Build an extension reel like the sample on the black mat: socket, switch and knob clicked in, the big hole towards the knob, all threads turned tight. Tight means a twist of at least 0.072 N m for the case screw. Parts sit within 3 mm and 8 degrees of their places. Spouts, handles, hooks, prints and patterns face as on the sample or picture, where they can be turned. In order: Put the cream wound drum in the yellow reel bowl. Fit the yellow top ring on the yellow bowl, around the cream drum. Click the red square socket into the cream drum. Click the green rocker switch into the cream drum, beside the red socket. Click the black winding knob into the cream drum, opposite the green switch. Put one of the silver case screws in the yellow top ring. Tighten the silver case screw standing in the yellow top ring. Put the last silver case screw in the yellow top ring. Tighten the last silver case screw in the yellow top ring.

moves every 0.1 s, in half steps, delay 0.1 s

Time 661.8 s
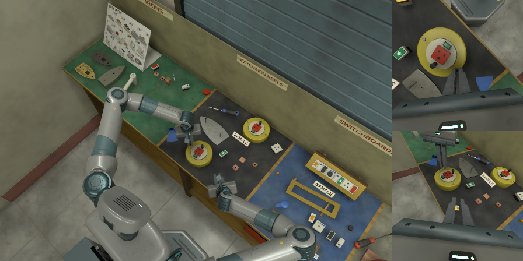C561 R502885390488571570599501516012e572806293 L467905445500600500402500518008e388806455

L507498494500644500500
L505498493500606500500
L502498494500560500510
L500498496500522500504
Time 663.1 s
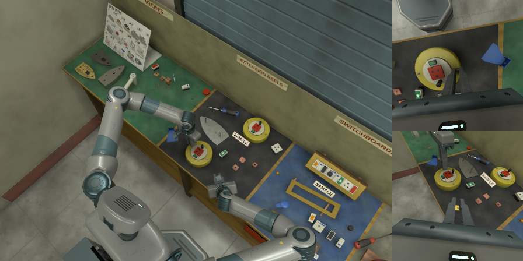C561 R502885390488571570599501516012e572806293 L468905444500600500424500565012e390805455

L493496502500374500500
L491496501500356500500
L490498498500352500500
L491498496500350500500e494508500
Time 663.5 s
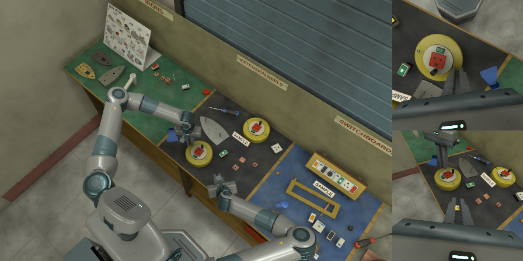C561 R502885390488571570599501516012e572806293 L467905445500600499401500484012e388806455

L493498495500352500500
L494498493500354500500
L495498491500356500500
L495498491500358500500e498510499
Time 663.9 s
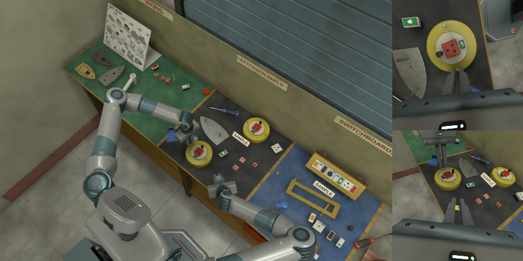C561 R502885390488571570599501516012e572806293 L466905444500600500446500416012e386807455

L495498491500358500500
L497498490500358500500
L500498489500358500500
L502496490500358500500e507510498
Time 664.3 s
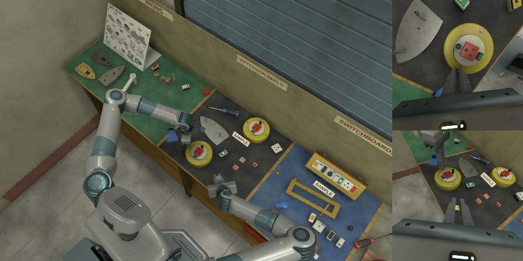C561 R502885390488571570599501516012e572806293 L466905443500600500513500401012e386809454

L501498492499360502500
L502496494500394500500
L502498494500438500500
hold
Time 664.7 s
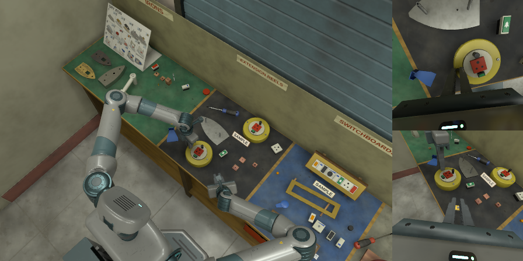C561 R502885390488571570599501516012e572806293 L466905442500600500571500429012e386810454

hold
L499498497
hold
L499498497500500500488
hold
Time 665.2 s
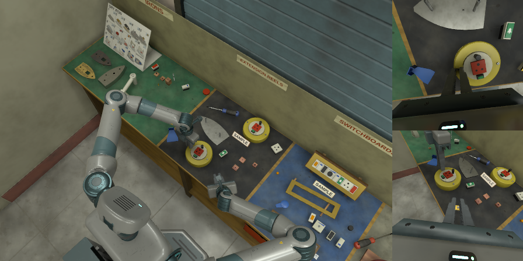C561 R502885390488571570599501516012e572806293 L466905442500600500573499431011e386811454

hold
hold
L498498499500518500500
L497498501500558500500
L497498503500600500500
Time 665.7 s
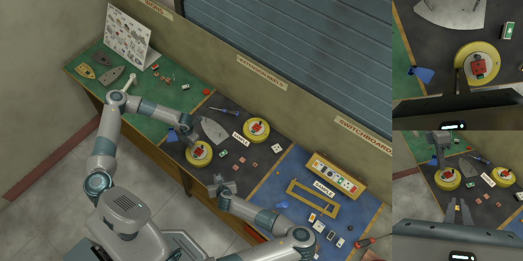C561 R502885390488571570599501516012e572806293 L466905442500600499566499424007e386811454

L496498505500628500500e508488501
L498498506500640500500
L500498506501642498500
L500498504501642498500
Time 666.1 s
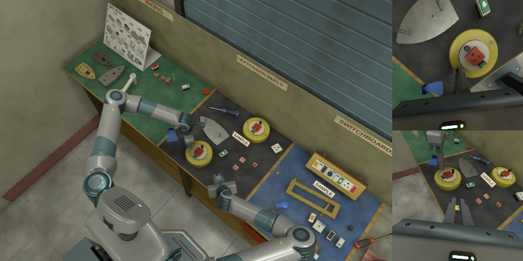C561 R502885390488571570599501516012e572806293 L465905443500600499496499400007e386809454

L502498505501642498500e511492500
L503498503500642500500
L505498504500644500500
L506498502501646498500e517490500
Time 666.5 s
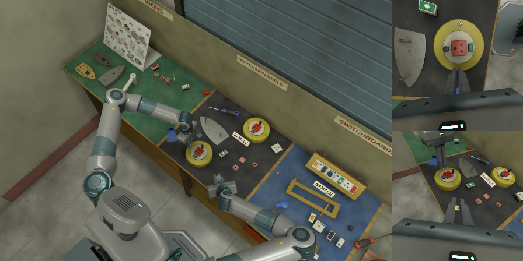C561 R502885390488571570599501516012e572806293 L466905444500600499424499434007e387807454

L506498500501648498500
L507498498501650498500
L508498497503650499500
L508498497503650499500e520492499
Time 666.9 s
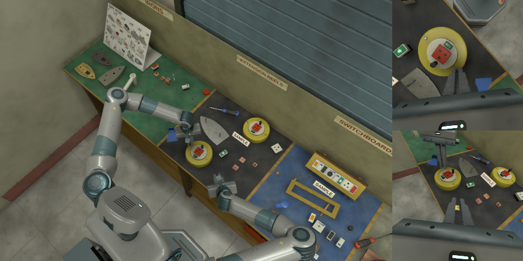C561 R502885390488571570599501516012e572806293 L467905445500600499401500514007e388806455

L506498496500634500500
L504498495500592500500
L501498496500548500510
L501498498500516500505
